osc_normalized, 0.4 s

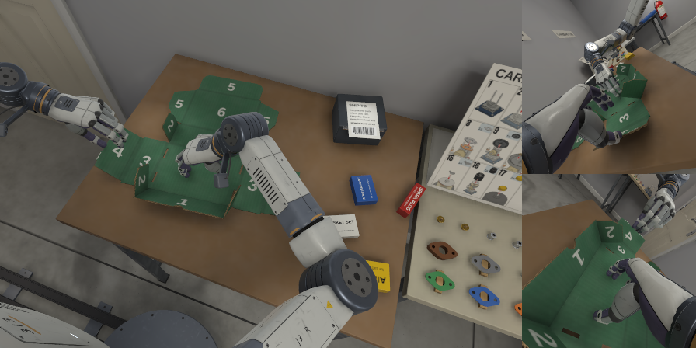R 511 -28 817, 2 1 -100, -11 99 0, 75, tips 15 1 124, 24 91 125, 7 92 125, -10 40 65, -22 39 59. L 486 192 879, 6 -42 -90, -14 89 -43, 49, tips 15 -12 124, 24 -76 125, 6 -76 125, -10 -40 66, -21 -39 60. Camera 189 -283 1513, 47 16 -87, 34 -94 1

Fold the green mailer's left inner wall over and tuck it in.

[0.000, -0.001, 0.000, 0.000, 0.000, 0.000, -0.53, 0.000, 0.000, 0.000, 0.000, 0.000, 0.000, 0.000, 0.000, 0.000, 0.000, 0.000, 0.000, 0.000, 0.000, 0.000, -0.004, 0.074, 0.025, -0.081, -0.018, -0.014, 0.33, 0.000, -0.026, 0.000, 0.000, 0.000, 0.000, 0.000, 0.000, 0.000, 0.000, 0.000, 0.000, 0.000, 0.000, 0.000]
